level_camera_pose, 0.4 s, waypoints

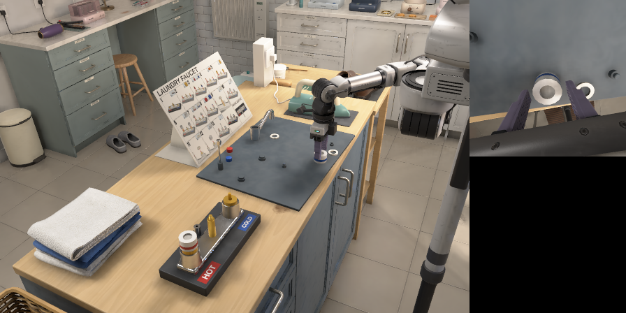R 254 793 1252, 0 100 0, 47 0 88, 55. Base. Camera 838, -3 54 84, 100 5 0
R563698563500600500547500588055 B500500500

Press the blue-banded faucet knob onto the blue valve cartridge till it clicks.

R563702563500600501547499588055
